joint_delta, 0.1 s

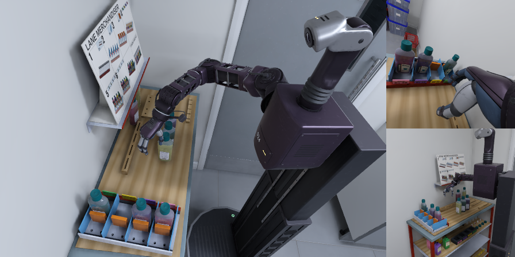R joints 48 57 -57 118 64 -58 22, 457 -125 237, -7 13 -99, 81 59 2, 56, tips 13 5 105, 20 74 105, 6 74 106, -9 34 55, -18 33 50. Torso joints 855. Base. Camera 447 432 954, -15 -66 -73, -99 10 12

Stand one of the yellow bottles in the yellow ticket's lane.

R471552523497496527546499t500500500i499501500m500500500r500500500l500500500 B500500500
